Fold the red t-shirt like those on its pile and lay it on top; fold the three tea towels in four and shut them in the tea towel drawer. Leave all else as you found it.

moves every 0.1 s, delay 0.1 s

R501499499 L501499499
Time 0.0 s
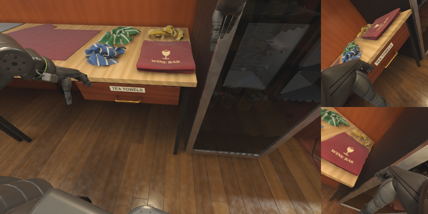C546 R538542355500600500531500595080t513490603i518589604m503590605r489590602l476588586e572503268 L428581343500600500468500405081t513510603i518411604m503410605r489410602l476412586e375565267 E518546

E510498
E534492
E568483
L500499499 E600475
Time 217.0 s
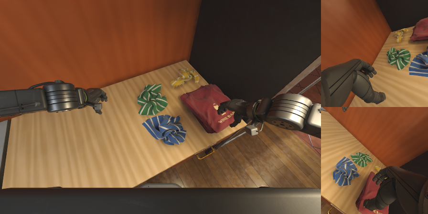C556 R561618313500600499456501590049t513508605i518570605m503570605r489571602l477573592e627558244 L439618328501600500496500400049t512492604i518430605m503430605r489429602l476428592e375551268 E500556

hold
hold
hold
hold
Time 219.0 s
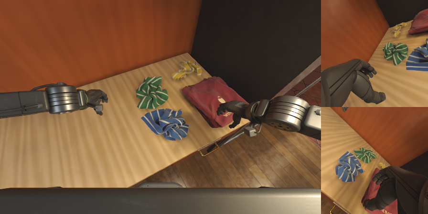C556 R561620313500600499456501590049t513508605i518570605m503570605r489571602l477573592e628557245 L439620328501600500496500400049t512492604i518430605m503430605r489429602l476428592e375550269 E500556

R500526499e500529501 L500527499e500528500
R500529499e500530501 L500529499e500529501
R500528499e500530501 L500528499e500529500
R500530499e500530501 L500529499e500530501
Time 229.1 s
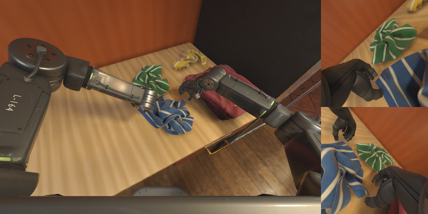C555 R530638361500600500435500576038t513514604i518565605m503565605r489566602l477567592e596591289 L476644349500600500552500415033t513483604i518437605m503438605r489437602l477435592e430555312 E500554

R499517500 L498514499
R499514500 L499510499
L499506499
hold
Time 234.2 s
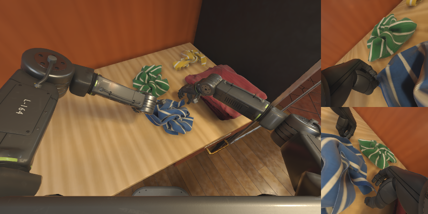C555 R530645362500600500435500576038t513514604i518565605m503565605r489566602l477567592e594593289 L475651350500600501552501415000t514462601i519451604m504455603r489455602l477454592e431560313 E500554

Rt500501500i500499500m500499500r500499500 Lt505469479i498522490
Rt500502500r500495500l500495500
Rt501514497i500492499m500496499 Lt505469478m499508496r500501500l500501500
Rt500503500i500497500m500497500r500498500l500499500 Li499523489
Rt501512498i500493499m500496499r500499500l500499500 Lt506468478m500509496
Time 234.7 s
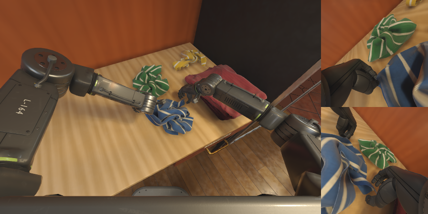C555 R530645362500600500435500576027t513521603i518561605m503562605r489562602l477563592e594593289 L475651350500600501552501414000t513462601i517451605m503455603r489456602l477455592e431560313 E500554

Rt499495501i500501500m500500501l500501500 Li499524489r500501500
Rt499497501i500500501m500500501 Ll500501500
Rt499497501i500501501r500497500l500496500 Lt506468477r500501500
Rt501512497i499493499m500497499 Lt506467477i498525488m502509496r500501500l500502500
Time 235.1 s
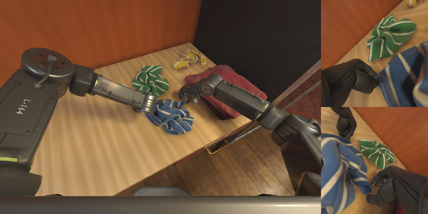C555 R530645362500600500435500576028t513520604i518560606m503561606r489561602l477564592e594593289 L475651350500600501552501415000t514462602i518451605m503456603r489457602l477455592e431560313 E500554

Rt500501500i500498499m500497499l500498500
Rt501511497i500493498m500495498r500496500l500496500 Lt505467476
Rt500495502i500501501m500500501 Lt505466476m499509495r500501500
Rt500497501i500501501m500499501r500497500
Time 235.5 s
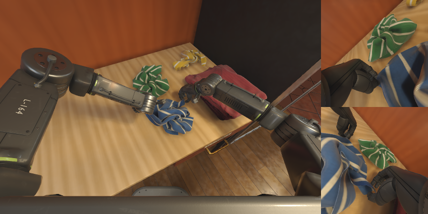C555 R530645362500600500435500576015t513528603i518554604m503557604r489557602l476559592e594593289 L475651350500600501552501415000t514462602i519452605m506457604r489458602l477457592e431560313 E500554

Rt501512496i500494498m500497499r500496500l501496500
Rt499500500i500498500m500497500r500499500l501499500
Rt499500501i500497500m500496500r500498500l500498500
Ri500500501m500497501
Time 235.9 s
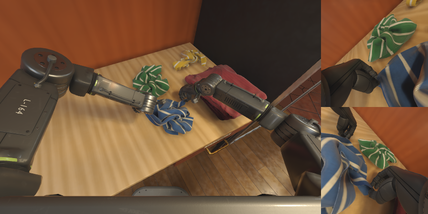C555 R530645362500600500435500576011t513530603i518552604m503555605r489554602l477555592e594593289 L475651350500600501552501415000t514462602i518451605m504457604r489459602l477457592e431560313 E500554

Rt501509497i500496498m500498499r500496500l500496500
Rt500499500i500501500m500499500r500498500
Rt500499500i500500501r500496500l500496500
Rt501512496i500494499m500496499r500497500
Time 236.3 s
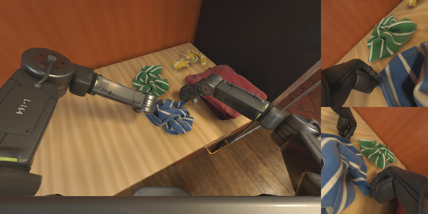C555 R530645362500600500435500576008t513530603i518551604m503552605r489551602l477552592e594593289 L475651350500600501552501415000t514462602i518451605m504457604r489459602l477457592e431560313 E500554

Rt504529486i499484494m501491497
Rt500495502i500501501m500500501r500501500
Rt500497501i500500501m500501500r500499500l500499500
Rt502513495i500491497m500496499r500497500l500497500
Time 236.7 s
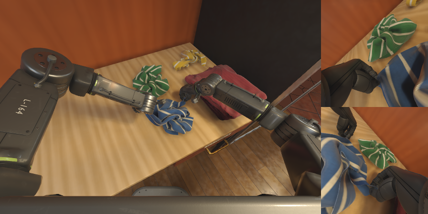C555 R530645362500600500435500576002t513535603i517549605m504549605r489549602l477550592e594593289 L475651350500600501552501415000t514462602i518451605m504457604r489459602l477457592e431560313 E500554

Rt504529484i499483492m500491496r500496500l500496500
Ri499484492
Rt506532478i500478489m500491496r500498500
Rt507533477m501491496r500498500
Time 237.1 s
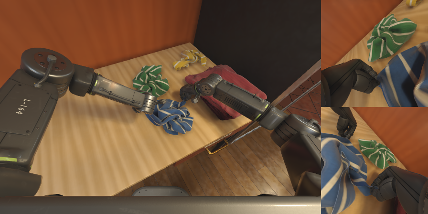C555 R530645362500600500435500576000t512537602i515549605m503547604r489545602l476546592e594593289 L475651350500600501552501415000t514462602i518451605m504457604r489459602l477457592e431560313 E500554

Ri500476488m501491496l500499500
Rm501491496r500498500l500498500
Rt505533476i498475487m501490495
Ri499474487
Rr500499500
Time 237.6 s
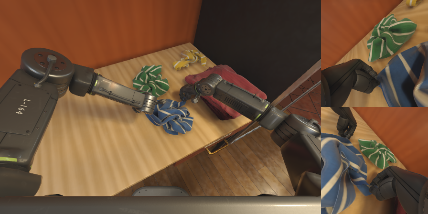C555 R530645362500600500435500576000t514538602i518550606m505545604r489542602l476544592e594593289 L475651350500600501552501415000t514462602i518451605m504457604r489459602l477457592e431560313 E500554

Ri498474487
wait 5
R499500500
hold
hold
hold
R500497500 L499501498
R499494500 L499498497
R499488499 L498491496
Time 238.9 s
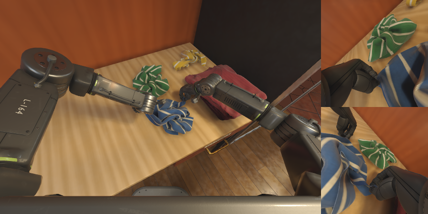C555 R530645362500600500435500576000t514538602i518550606m506545604r489542602l476544592e594593289 L475651350500600501552501415000t514462602i519451605m504457604r489459602l477457592e431560313 E500554

R498482499 L496484495
R497478498 L496478494i497526487
R497476498 L495475494l500501500
R497476498 L495475494r500501500
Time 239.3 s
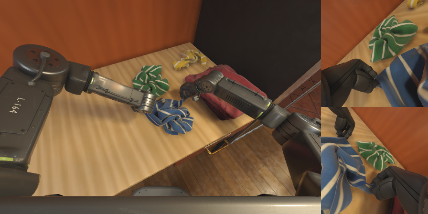C555 R530640362500600500435500576000t514538602i518550606m506545604r489542602l476544592e595591289 L474647348500600500552500415000t514462602i519451606m504457604r489459602l477457592e429557312 E500554

R497475499 L495474494t505466475m501510495e491481497
R497476498 L496475494e492481497
R497477498 L496476495e494481497
R498481498 L497480495e498484498
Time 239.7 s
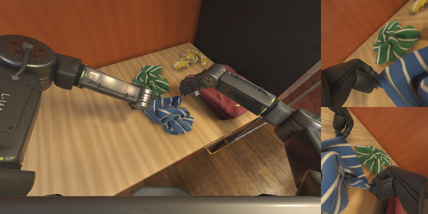C555 R529633362500600500435500576000t514538602i518550606m506545604r489542602l476544592e596589290 L473639347500600500552500415000t514462602i519451606m507457604r489460602l477458592e425551311 E500554

R498486499 L498486496e499484498
R499492499 L498491498
hold
hold
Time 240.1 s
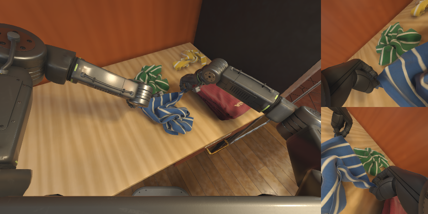C555 R528627362500600500435500576000t514538602i518550606m506545604r489542602l476544592e596587291 L472634346500600500552500415000t514462602i519451606m507457604r489460602l477458592e425546310 E500554

hold
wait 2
R500497498501501500500 L500497498
R500494498 L499494498501501500500
R500488496502503501500 L499488498502503500500
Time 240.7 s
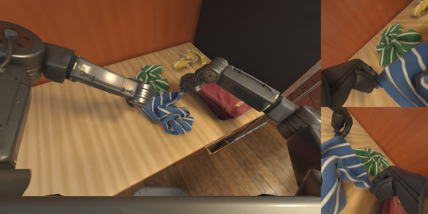C555 R528627362500600500435500576000t514538602i518550606m506545604r489542602l476544592e596587291 L472633346500600500552500415000t514462602i519452606m507457604r489460602l477458592e425545310 E500554

R499483494503504501500 L498482498503504501500
R499476491505507501500 L498474498504506501500
R499470489506508502500 L497467497505507502500e491475492
R500464488506510502500 L497460497507509502500e497465490
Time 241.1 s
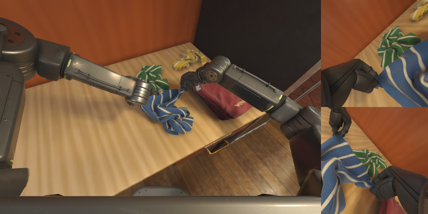C555 R528622360499600503438497579000t514538602i518550606m506545604r489542602l476544592e598586290 L472628345499600503549503413000t514462602i519451606m507457604r489460602l477458592e423542309 E500554

R499460486507511502500 L497457496507510502500e496459487
R499458486507512502500 L497454496508510502500e493461484
R499457485508512503500 L496454496507511502500e488466482
R499458485508512503500t505533476 L496453497508511502500e485469480
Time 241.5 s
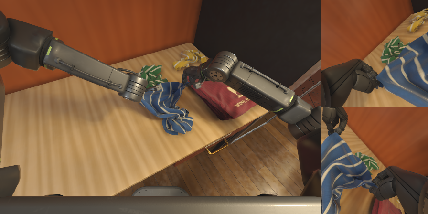C555 R528611357498599511448490585000t514538602i518550606m506545604r489542602l476544592e601584288 L471615345498599511539511409000t514462602i519451606m507457604r489460602l477458592e421531305 E500554

R499457486508512503500e506483502 L496453497508511502500
R499457486508512502500e507474505 L496453497508511502500
R498457485508512502500e508467506 L497453496508510503500
R499457485508512502500e505464507 L497454496508510503500
